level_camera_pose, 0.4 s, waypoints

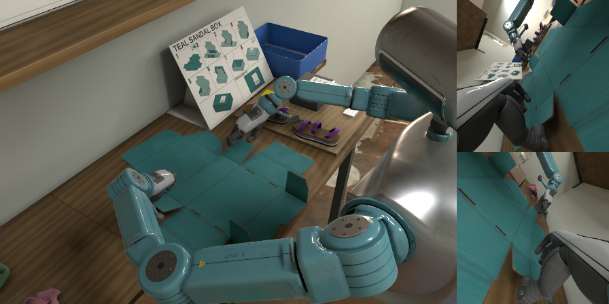R 29 817 1058, -31 94 11, -78 -19 -59, 33, tips 16 13 108, 16 78 108, 6 43 74. L -182 816 824, -14 94 30, -52 19 -84, 33, tips 15 -13 108, 16 -79 108, 6 -44 74. Base. Camera 853, 0 62 78, 100 1 0
R507704514469594511422481441033t500500500i500500500m500500500 L454704456486594530448519416033t500500500i500500500m500500500 B500500500

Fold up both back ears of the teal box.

R501697507468594510422480441028t502505498 L461697463487594531448520417027t502495498
